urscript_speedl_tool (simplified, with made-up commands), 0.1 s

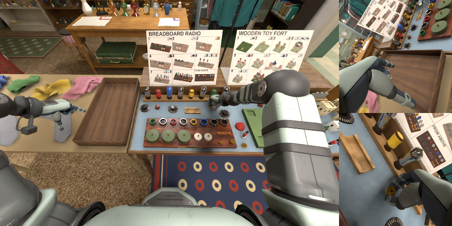R 259 611 496, 0 100 0, -26 0 97, 19, tips 12 24 104, 20 56 105, 5 54 105, -8 34 51. L -380 422 282, 0 100 0, -52 0 -86, 61, tips 12 11 103, 13 -89 104, 5 -36 62, -9 -34 55. Base. Camera 1397, 0 80 59, 100 0 0

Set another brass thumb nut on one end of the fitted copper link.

right: speedl(in_tool([0.060, -0.158, -0.115, 0.00, 0.00, -0.79]), a=5)
right: rq_move(244)
right: set_thumb([0.000, 0.000, 0.000])
right: set_index([0.000, 0.000, 0.000])
right: set_middle([0.000, 0.000, 0.000])
right: set_ring([0.000, 0.000, 0.000])
left: speedl(in_tool([0.000, 0.000, 0.000, 0.00, 0.00, 0.00]), a=5)
left: rq_move(61)
left: set_thumb([0.000, 0.000, 0.000])
left: set_index([0.000, 0.000, 0.000])
left: set_middle([0.000, 0.000, 0.000])
left: set_ring([0.000, 0.000, 0.000])
set_base([0.000, 0.000, 0.00])
